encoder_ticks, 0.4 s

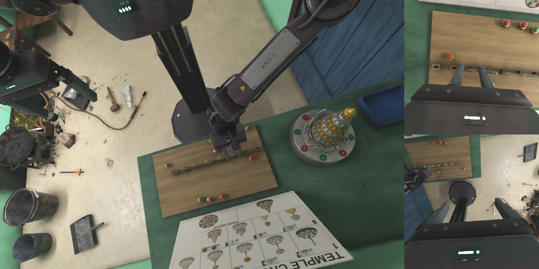R joints 158 45 -125 125 -81 46 159, 363 -201 456, 0 0 -100, 0 -100 0, 110. L joints 75 33 -115 100 -47 -40 -30, 473 116 49, 41 1 -91, 1 -100 0, 36. Torso joints 871. Base. Camera 640 101 778, -35 -10 -93, 23 95 -19
3851,2561,622,3472,1131,2575,3857,110,2903,2419,738,3189,1514,1597,1711,36,871,0,0,2048

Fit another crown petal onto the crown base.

3851,2561,622,3473,1131,2575,3857,110,2897,2416,730,3178,1533,1598,1694,36,871,0,0,2048
